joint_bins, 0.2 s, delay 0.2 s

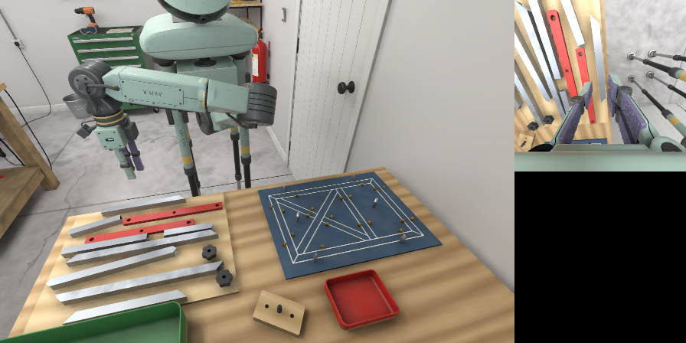R joints -20 115 64 116 56 100 -5, 477 -267 1012, 0 0 -100, -99 17 0, 26. Torso joints 591. Base. Camera 1090 -77 1428, -75 21 -63, 28 96 -2

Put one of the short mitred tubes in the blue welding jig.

128 126 127 130 130 128 125 56 128 128 128 128
